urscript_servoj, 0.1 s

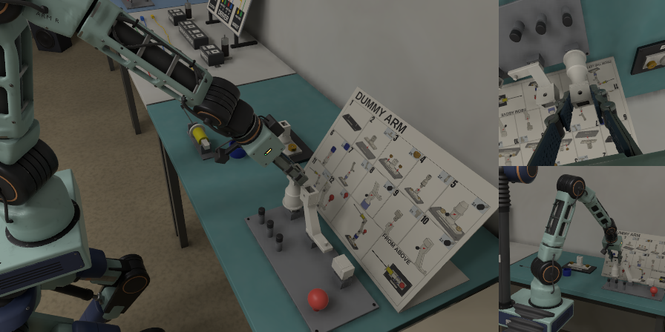R joints 38 12 17 120 39 16 -56, 567 -144 152, 62 0 -78, -1 100 0, 32. Torso joints 217. Base. Camera 203 -707 716, 32 70 -64, 91 -41 0
servoj([0.6558, 0.2113, 0.3041, 2.0903, 0.6742, 0.2796, -0.9835])
rq_move(196)
set_torso([0.217])
set_base([0.000, 0.000, 0.0000])

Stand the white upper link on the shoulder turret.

servoj([0.5772, 0.1638, 0.2391, 2.0517, 0.5619, 0.3458, -0.8349])
rq_move(212)
set_base([0.000, 0.000, 0.0001])
